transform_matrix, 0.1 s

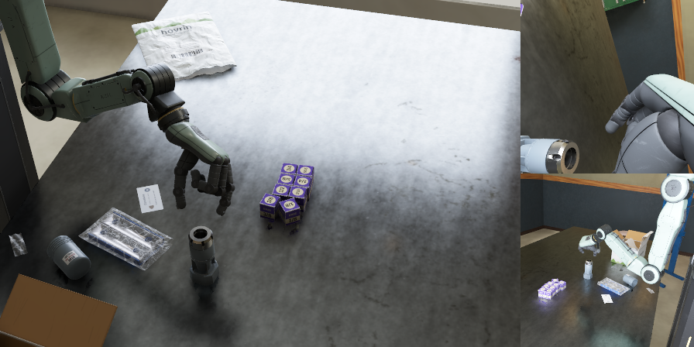R 541 -210 192, 4 -61 -79, 100 2 4, 42, tips 19 14 149, 20 98 150, 8 53 89, -13 48 80. Camera 1046 -1381 1392, -23 71 -66, 96 28 -3
matrix: 0.008 0.999 0.038 0.541 0.796 0.016 -0.606 -0.210 -0.606 0.035 -0.795 0.192; gripper: 0.042; thumb: 0.019 0.014 0.149; index: 0.020 0.098 0.150; middle: 0.008 0.053 0.089; ring: -0.013 0.048 0.080

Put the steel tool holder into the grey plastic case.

matrix: 0.007 0.999 0.033 0.540 0.796 0.014 -0.605 -0.200 -0.605 0.031 -0.796 0.212; thumb: 0.020 0.013 0.149
